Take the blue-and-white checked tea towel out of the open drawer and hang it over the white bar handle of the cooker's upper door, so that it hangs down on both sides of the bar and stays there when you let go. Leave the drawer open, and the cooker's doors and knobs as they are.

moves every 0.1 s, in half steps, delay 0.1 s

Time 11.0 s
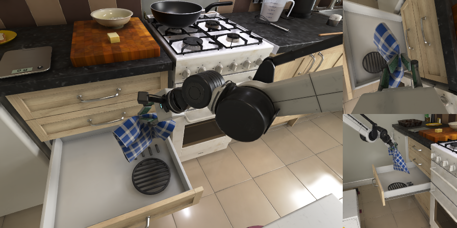C543 R484599353436570533475441577006e600488262

R608474553502502500500
R608474553504502501500
R607474555
R607474555504502501500
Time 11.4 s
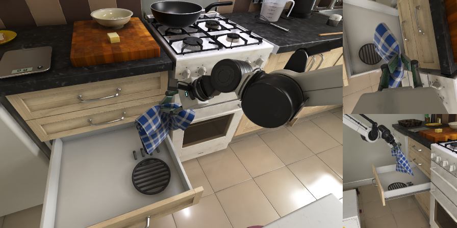C543 R498595361436569534476440576006e605487259

R607474555
R607474555
R607474555502502500500
R605474554
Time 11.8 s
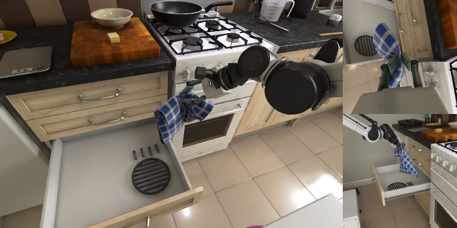C543 R515591369436569535477439576006e609487255

R607474555504502501500
R607474555
R607472555504502501500
R607474555
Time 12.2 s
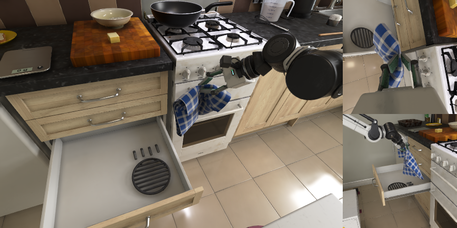C543 R532587378436568536477438575006e611486252

R607474555502504498500
R607474555502504498500
R605474554
R607474555504502501500
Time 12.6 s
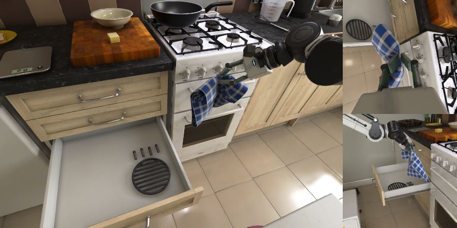C543 R551582387437567538478437575006e611486253

R607474555
R602474551504502501500
R576480538
hold
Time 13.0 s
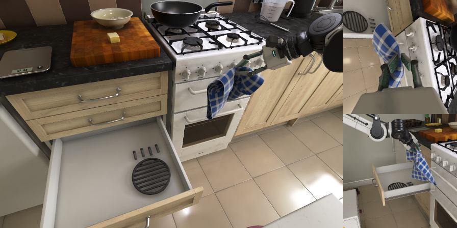C543 R565579395437567539479436574006e612487256

hold
hold
hold
hold
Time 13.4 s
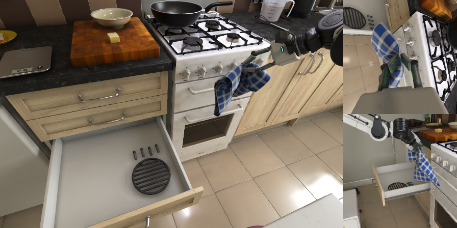C543 R570577397437566540479436574006e612487257

hold
hold
hold
hold
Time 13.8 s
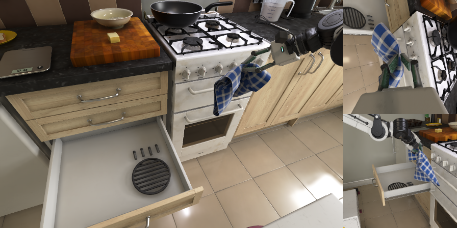C543 R570577397437566540479436574006e612487257

hold
hold
hold
hold
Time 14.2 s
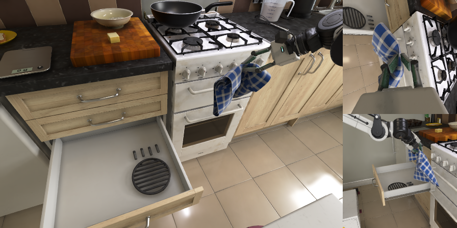C543 R570577397437566540479436574006e612487257

hold
hold
hold
hold
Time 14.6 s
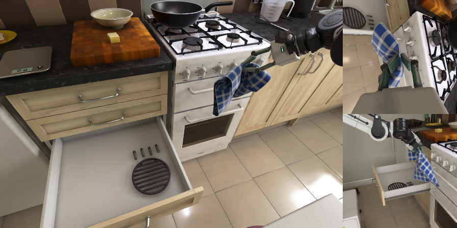C543 R570577397437566540479436574006e612487257

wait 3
R507484524500514500500
R515468546500528500500
R519452565500540500500
R522448572502546500500
R521452578502548500500
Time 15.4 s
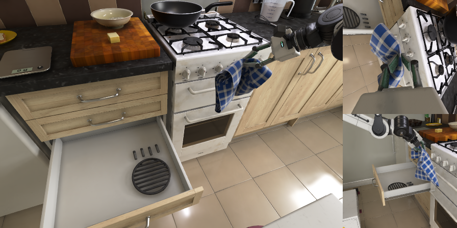C543 R572574403442567546487436576006e612487256

R520458580502548500500
R518470581502544500500
R516480581502542500500
R512494580502540500500
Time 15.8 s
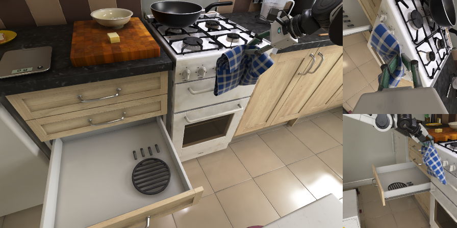C543 R575567415455567559507436577006e611487258

R511504578502536500500
R508520561502528500500
R504532542
R501542523500510500500
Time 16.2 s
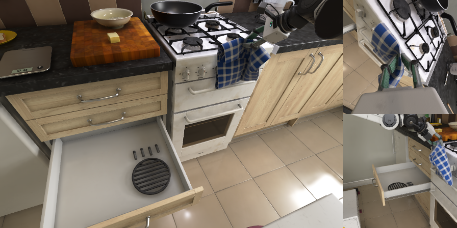C543 R577567427467567567521436574006e610487265

R500546510
R501536504
hold
hold
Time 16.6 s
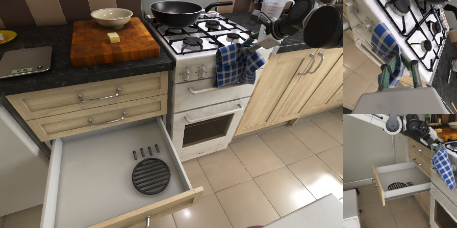C543 R577574430470566569524436573006e610488270

hold
hold
hold
hold
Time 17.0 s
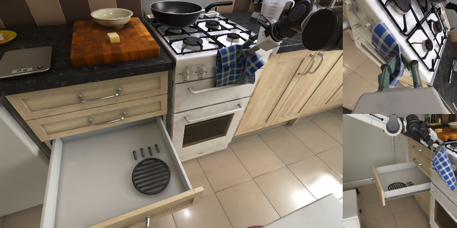C543 R577575430470567568524436573006e610488270

hold
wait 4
R492508498498494487500
R485516495495488474500
R478522496493480466500
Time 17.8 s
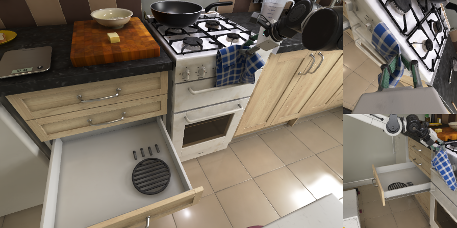C543 R577575430471568568522436573006e609488271

R476522495493474466500
R478516498495466476500
R480512498499460485500
R484506499501454494500
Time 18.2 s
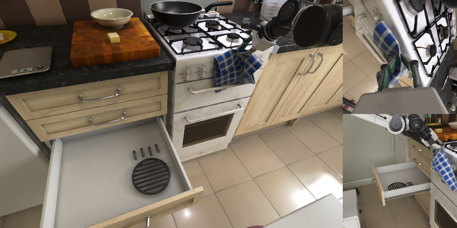C543 R574578429474574562503436577006e608489273

R484504499502452498500
R485502501502450500500
R484504501502450500500
R484504501504450501500
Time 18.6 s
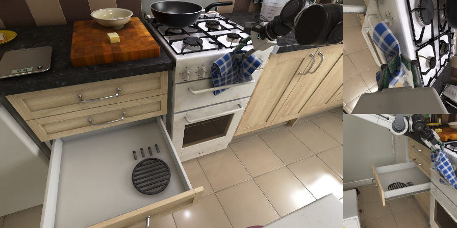C543 R571579429462574555482436575006e609490277

R486502499504452503500
R490502500502464502500
R494500501
hold
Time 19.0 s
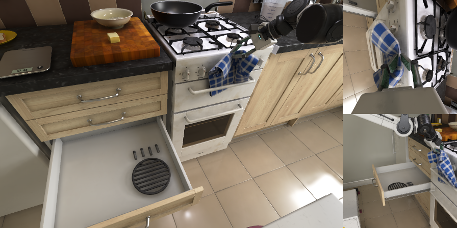C543 R569580429448573544464435566006e610492283

hold
hold
hold
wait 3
R502516498500500502500
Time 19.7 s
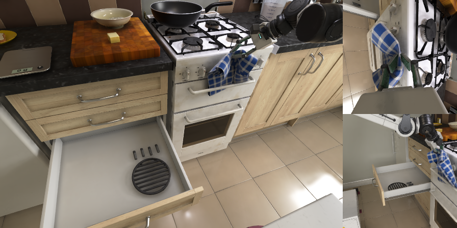C543 R569580429447573542462435566006e610492284

R504532499499500506500
R507548497496500509500
R507554495496500511500
R510556492493502513500
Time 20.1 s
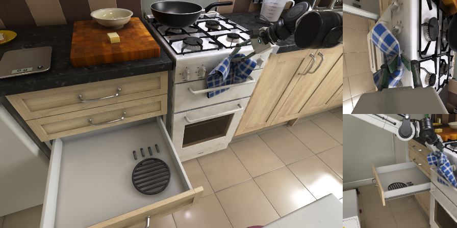C543 R569586429444572541465434567006e610493287

R512558490491504514500
R515560487489506516500
R513558486489506516500
R510542490
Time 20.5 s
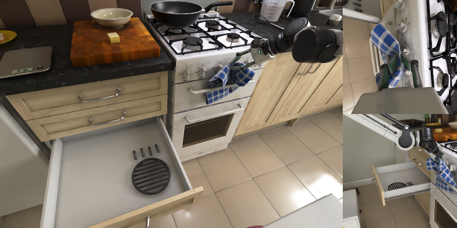C543 R571595427439569540472435571006e611495292

hold
hold
hold
hold
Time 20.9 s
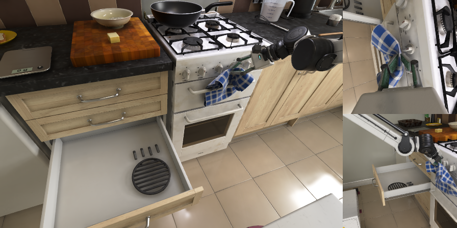C543 R572598426438568539475436572006e612495293

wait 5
R502526492490500500500
R505550487480500500500
R505568487474500499500
R504570491472498496500
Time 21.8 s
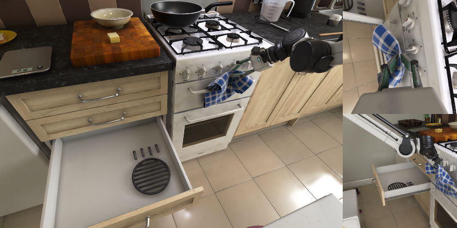C543 R572602425438570535475440576006e612496295

R501566496475496495500
R500564502476496495500
R497560504479496494500
R499556506481496494500
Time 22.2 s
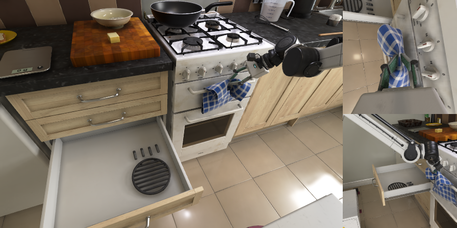C543 R572612425439575524473451583006e612500303

R499542504
R500524502493498496500
hold
hold
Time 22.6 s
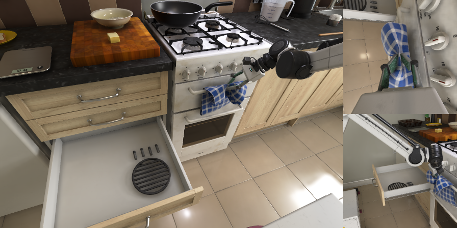C543 R572619425440578518470457585006e611504310

hold
hold
hold
hold
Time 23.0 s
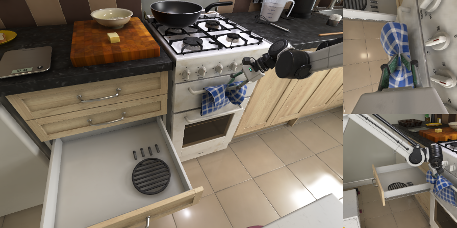C543 R572619425441579518470458585006e611504310

hold
R500500500500500500540
hold
hold
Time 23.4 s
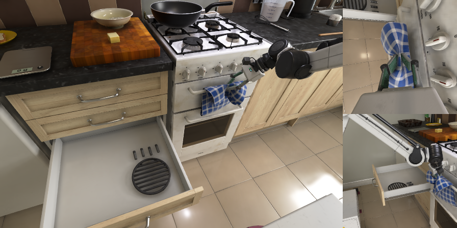C543 R572619425441579518470458585012e611504310

hold
hold
hold
hold
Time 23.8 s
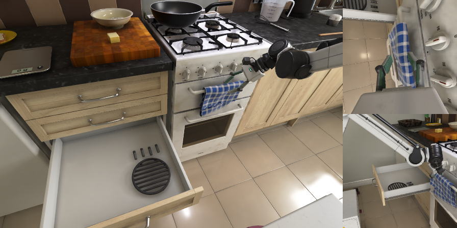C543 R572619425441579518470458585047e611504310

R507492497
R514482493
R525472487
R533464480
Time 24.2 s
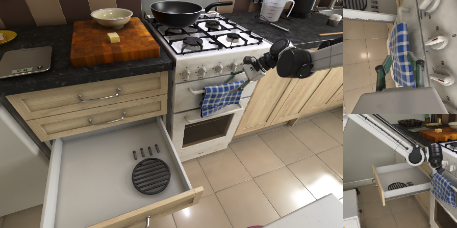C543 R574617424441579518470458585047e612503308

R541456470
R547448459
R554442446
R558442434
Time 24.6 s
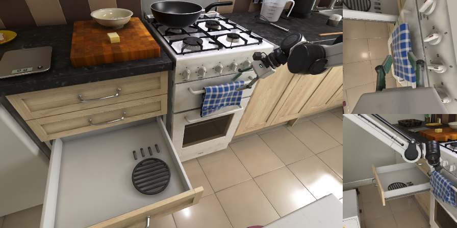C543 R580611420441579518470458585047e613500303

R559442420
R559444410
R558446404
R557448401
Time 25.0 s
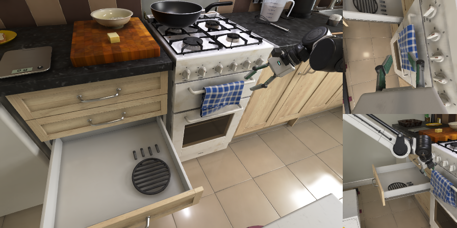C543 R589601408441579518470458585047e615494290

R544462425
R526478454
hold
hold
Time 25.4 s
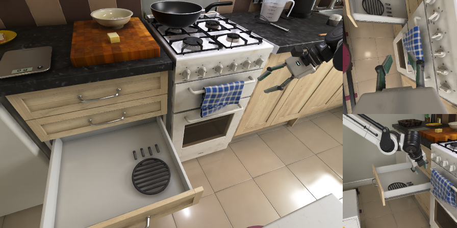C543 R596596396441579518470457585047e616489276

R500498498
hold
hold
hold
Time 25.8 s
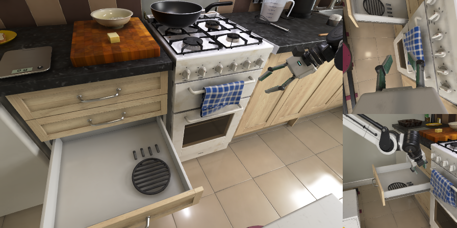C543 R596595396441579518470458585047e616489275

hold
hold
hold
hold
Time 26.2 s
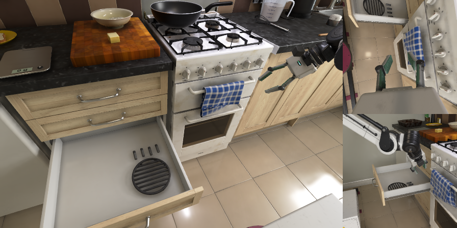C543 R596595396441579518470458585047e616489275

hold
hold
hold
hold
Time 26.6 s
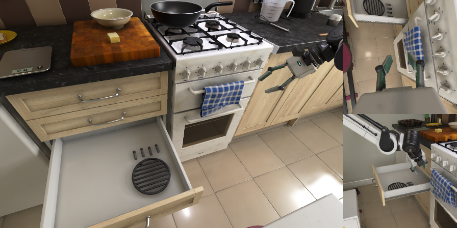C543 R596595396441579518470458585047e616489275

done
